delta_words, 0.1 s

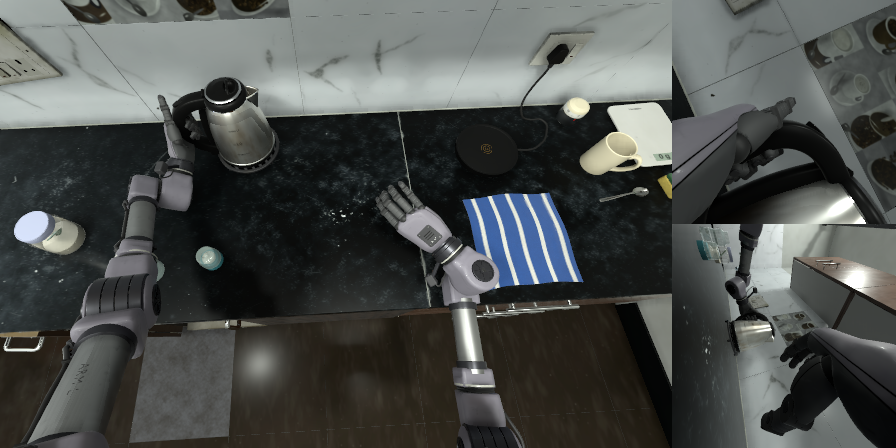R 140 619 287, -26 43 86, -77 -63 8, 75, tips 15 2 124, 25 92 126, 5 92 125, -15 92 122, -37 91 109. L -344 575 530, 68 -28 68, 71 4 -70, 0, tips 67 -95 80, 21 -35 71, 5 -38 70, -11 -32 56, -26 -31 60. Base. Camera 730, 0 93 36, 100 0 0

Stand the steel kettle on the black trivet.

R away 1t500500500i500500500r500500500l500501499 L up 4 away 1 tipright 1t499500500i500498496m500497498r500498498l500498496 B500500500
